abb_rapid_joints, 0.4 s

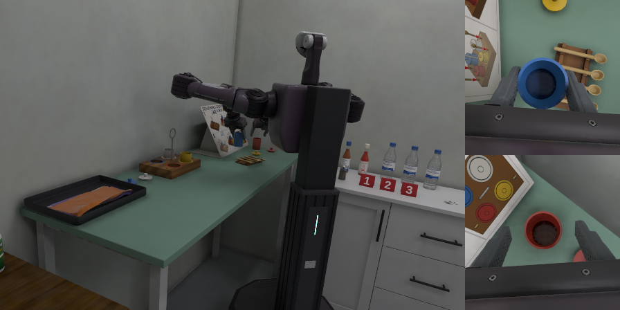R joints 101 7 -113 61 -55 -7 -38, 714 -23 98, 54 5 -84, 8 -100 0, 80. L joints 118 72 -116 131 -52 -2 -76, 457 170 134, 39 -39 -83, -70 -72 0, 53. Torso joints 712. Base. Camera -1274 655 489, 94 -25 -25, -23 -97 8
T_ROB_R: MoveAbsJ [100.6,7.1,-112.9,61.4,-54.9,-6.7,-37.8], vmax, fine, tool0;
T_ROB_R: g_MoveTo 79.7;
T_ROB_L: MoveAbsJ [118.0,72.4,-116.4,131.2,-52.3,-1.6,-75.7], vmax, fine, tool0;
T_ROB_L: g_MoveTo 53.4;
Set_torso [711.9];
Set_base [0.0,0.0,0.0];

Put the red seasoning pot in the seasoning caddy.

T_ROB_R: MoveAbsJ [96.5,4.6,-115.2,56.0,-50.8,-6.6,-39.5], vmax, fine, tool0;
T_ROB_L: MoveAbsJ [118.1,72.4,-116.3,131.3,-52.5,-1.5,-75.6], vmax, fine, tool0;
T_ROB_L: g_MoveTo 43.7;
Set_base [0.0,-0.1,0.0];
